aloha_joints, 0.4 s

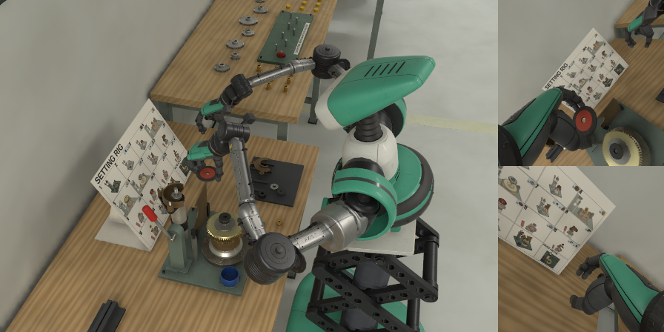R joints 104 56 -91 105 62 -67 55, 596 -199 151, 0 0 -100, 100 0 0, 41, tips 15 19 124, 24 75 125, 7 75 125, -10 40 66, -22 39 60. L joints 114 60 -75 120 83 -83 43, 487 152 297, -1 1 -100, -95 30 1, 56, tips 15 -9 125, 24 -80 125, 6 -80 125, -10 -43 56, -22 -41 51. Torso joints 183. Base. Camera 88 1183 1321, 19 -71 -67, -96 -27 1
[1.983, 1.043, -1.303, 2.092, 1.446, -1.451, 0.759, 0.59, 0.015, -0.009, 0.125, 0.024, -0.080, 0.125, 0.006, -0.080, 0.125, -0.010, -0.043, 0.056, -0.022, -0.041, 0.051, 1.813, 0.972, -1.587, 1.839, 1.078, -1.176, 0.969, 0.42, 0.015, 0.019, 0.124, 0.024, 0.075, 0.125, 0.007, 0.075, 0.125, -0.010, 0.040, 0.066, -0.022, 0.039, 0.060, 0.183, 0.000, 0.000, 0.000]

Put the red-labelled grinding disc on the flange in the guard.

[2.022, 1.066, -1.259, 1.782, 1.601, -1.463, 0.305, 0.43, 0.015, -0.018, 0.124, 0.023, -0.077, 0.125, 0.006, -0.075, 0.125, -0.010, -0.042, 0.056, -0.021, -0.041, 0.051, 1.812, 0.972, -1.588, 1.838, 1.076, -1.175, 0.969, 0.42, 0.014, 0.019, 0.125, 0.024, 0.076, 0.125, 0.007, 0.075, 0.125, -0.010, 0.040, 0.066, -0.021, 0.039, 0.059, 0.184, 0.000, 0.000, 0.000]
